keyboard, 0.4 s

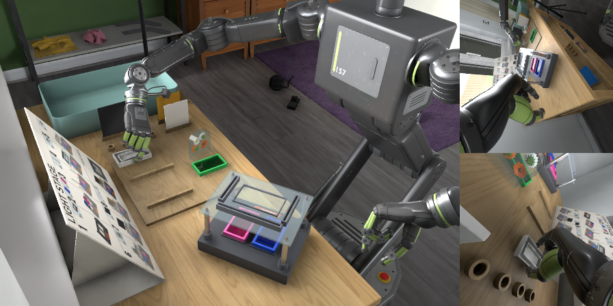R -279 759 974, -39 89 -24, 51 0 -86, 31, tips 15 15 124, 16 78 126, 6 44 71, -10 41 62, -21 40 56. L 281 633 507, -39 86 -34, 65 0 -76, 12, tips 15 -27 124, 15 -66 125, 7 -43 74, -10 -40 66, -21 -39 60. Base. Camera 1567, 0 62 79, 100 -1 0

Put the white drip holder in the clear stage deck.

R> d1 r16 s1 x15 thumb 0 1 0 index 0 -1 0 middle 0 0 -3 ring 0 0 -1 little 0 0 -3
